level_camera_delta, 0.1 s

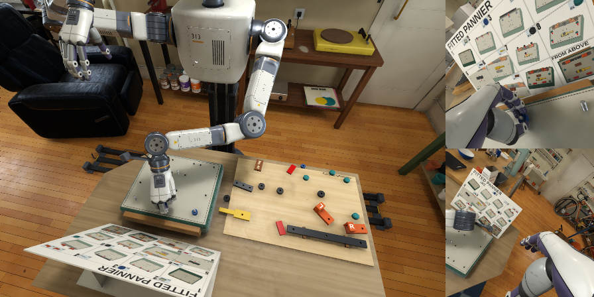R -370 321 571, 0 100 0, -21 0 -98, 96, tips 15 -12 123, 21 106 124, 4 106 125, -13 107 122, -28 104 102. L -209 682 300, 1 100 -4, -13 4 99, 11, tips 16 -34 124, 24 -60 125, 6 -60 124, -10 -43 56, -22 -42 51. Base. Camera 772, 0 78 62, 100 1 0

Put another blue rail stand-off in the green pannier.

R500500500 L500506500500500500489t502487496i499507498m500505498r500501500l500500500 B500500500
